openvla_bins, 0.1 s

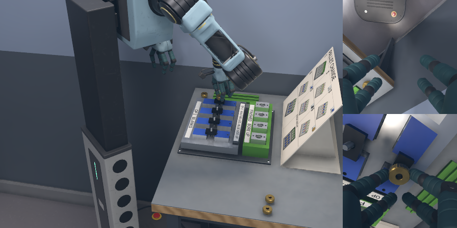R 206 -76 1698, 16 81 57, -30 -51 81, 22, tips 18 -20 131, 19 19 131, -19 11 129, -19 -12 129. L -35 -195 1794, 3 84 55, -58 -43 69, 52, tips 19 34 131, 19 -34 131, -19 -34 131, -19 34 131. Base. Camera 922, -3 -84 -55

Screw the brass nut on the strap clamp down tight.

127 130 126 129 164 152 17 128 128 128 128 128 128 128 128 128 128 128 128 128 128 128 128 128 128 118 128 128 128 128 128 128 128 128 128 128 128 128 128 128 128
